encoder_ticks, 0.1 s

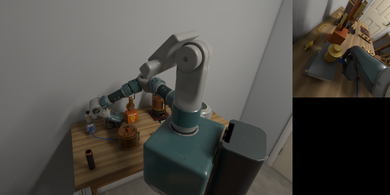R joints 95 28 -119 78 -89 101 -4, 545 -214 34, 9 -6 -99, -58 -81 0, 0, tips 6 45 102, 18 62 110, 6 45 63, -10 42 56, -22 42 51. Torso joints 689. Base. Camera -63 354 701, 48 -73 -49, -83 -56 0
3128,2367,693,2940,1037,3199,2001,0,6,45,102,18,62,110,6,45,63,-10,42,56,-22,42,51,689,0,0,2048

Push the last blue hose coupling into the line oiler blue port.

3130,2365,694,2903,1026,3197,1964,0,22,66,85,26,28,83,6,45,63,-10,42,56,-22,42,51,689,0,0,2048
